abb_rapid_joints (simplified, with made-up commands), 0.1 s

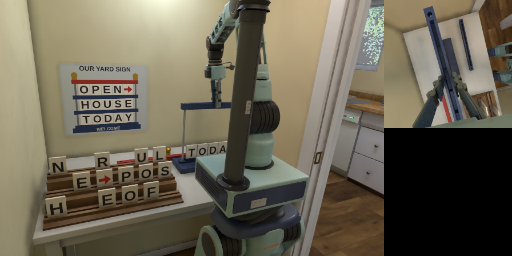R joints 0 16 -11 98 -4 65 -100, 487 -112 331, -1 -12 -99, -100 -1 1, 24. Torso joints 433. Base. Camera -571 482 572, 87 -39 -30, -39 -92 6
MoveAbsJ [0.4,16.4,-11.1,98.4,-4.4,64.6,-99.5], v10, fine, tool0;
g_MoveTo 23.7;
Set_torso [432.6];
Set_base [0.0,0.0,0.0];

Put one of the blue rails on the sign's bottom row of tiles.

MoveAbsJ [0.4,17.1,-11.1,99.4,-4.3,63.0,-99.4], v40, fine, tool0;
g_MoveTo 0.0;
Set_base [-0.1,0.2,0.0];
